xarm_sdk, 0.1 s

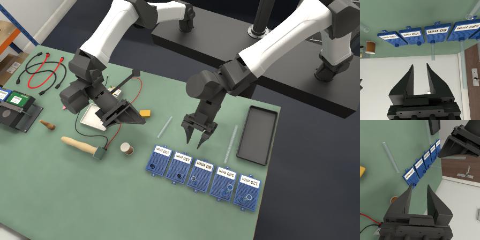R 567 -168 139, 19 76 -62, 30 56 77, 37. L 548 17 118, 84 -1 -54, -3 100 -7, 33. Camera 711 137 731, -31 -30 -90, -51 85 -10
right.set_servo_cartesian([566.9, -168.1, 138.7, 128.9, -7.1, 160.3])
right.set_gripper_position(425)
left.set_servo_cartesian([547.6, 16.7, 117.6, -172.7, 56.7, -172.2])
left.set_gripper_position(372)

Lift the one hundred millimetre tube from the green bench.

right.set_servo_cartesian([566.7, -168.2, 138.7, 129.0, -7.3, 160.3])
left.set_servo_cartesian([529.6, -25.8, 101.6, -173.1, 50.9, -177.0])
